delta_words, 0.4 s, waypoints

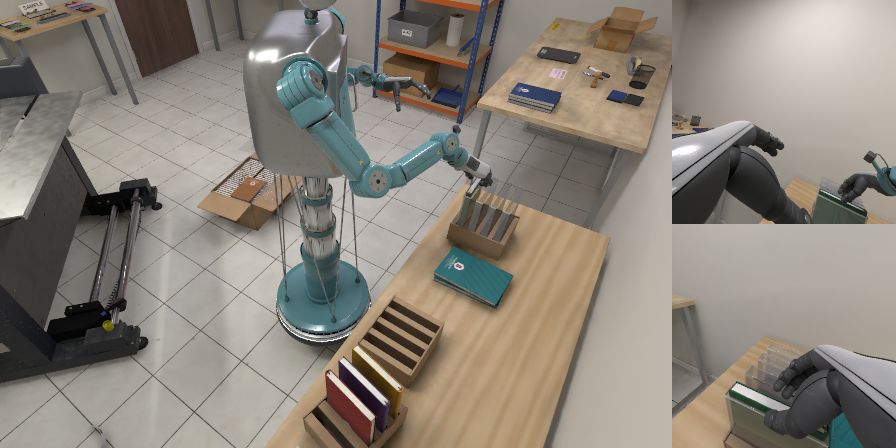R 455 857 1090, 25 86 44, 83 4 -56, 25, tips 15 27 125, 24 66 125, 6 67 125. L 266 721 1371, 37 41 -83, -91 33 -24, 96, tips 15 12 123, 21 -106 124, 4 -106 125. Base. Camera 1093, -1 70 72, 100 2 0

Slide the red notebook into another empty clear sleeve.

R left 20 up 30 near 50 cw 6 close 1t500500500i500500500m500500500 L right 0 B500499499
